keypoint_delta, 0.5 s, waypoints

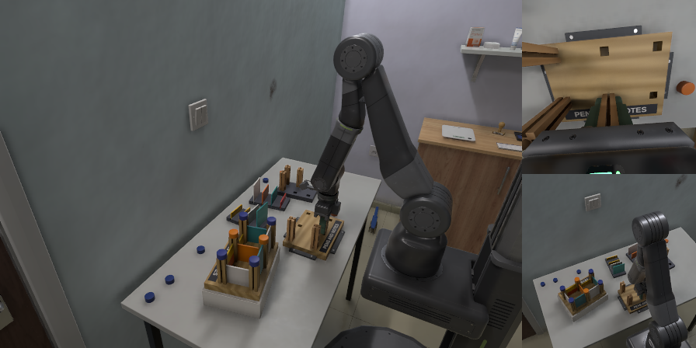R 225 704 912, 0 100 0, 47 0 88, 23. Base. Camera 747, 0 47 88, 100 -1 0

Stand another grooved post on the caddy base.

R500499500490500484508500518 B500500500
